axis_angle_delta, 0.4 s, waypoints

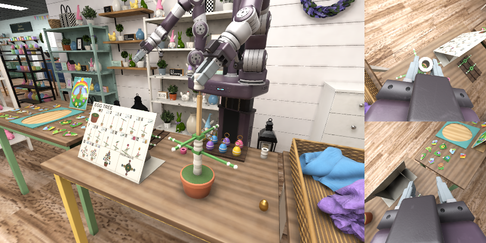R 354 -417 1225, 68 -31 -66, -41 -91 0, 56. L 511 240 1188, 63 -28 -72, -40 -92 0, 33. Base. Camera 934 618 1269, -63 -68 -36, -73 68 -1

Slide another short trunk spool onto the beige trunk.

right position: 0.0 0.0 0.0
left position: -0.3 -0.1 -10.5; rotation: 0.11 0.85 -0.51 0.3; gripper: 2.3
base: 0.0 0.0 0.0
